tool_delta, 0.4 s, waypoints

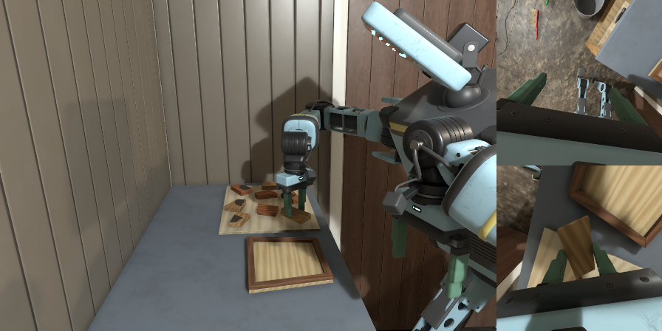R 124 463 1069, -1 100 0, -79 0 -62, 46. L 268 341 533, 0 100 0, -29 0 96, 110. Base. Camera 545, -1 28 96, 100 4 0

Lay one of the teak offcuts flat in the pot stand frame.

R559557502500500435490 L500500500500500500500 B500500500
